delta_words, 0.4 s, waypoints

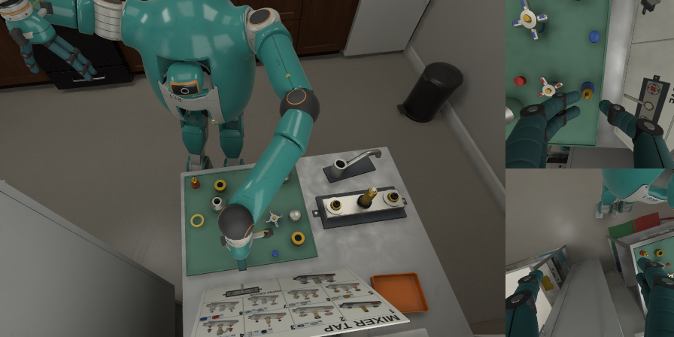R -484 488 572, 0 100 0, 99 0 -13, 126, tips 0 -75 146, 12 74 147, -12 74 147. L -42 790 199, -1 100 0, 14 0 -99, 25, tips 0 22 145, 12 -21 147, -12 -21 146. Base. Camera 877, -1 86 50, 100 1 0

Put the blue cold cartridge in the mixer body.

R right 0 L left 1 down 45 away 2 tipaway 0 open 1t500501501i500499500m500500500 B500500500
